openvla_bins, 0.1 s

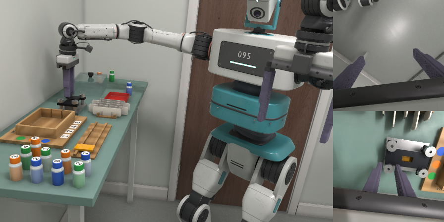R -415 -77 1262, -9 94 34, -6 34 -94, 33. L 276 32 653, -9 94 34, 73 29 -61, 128. Base. Camera 457, 9 -94 -34

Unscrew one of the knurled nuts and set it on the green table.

128 128 128 124 171 144 66 128 128 128 128 128 128 255 128 128 128
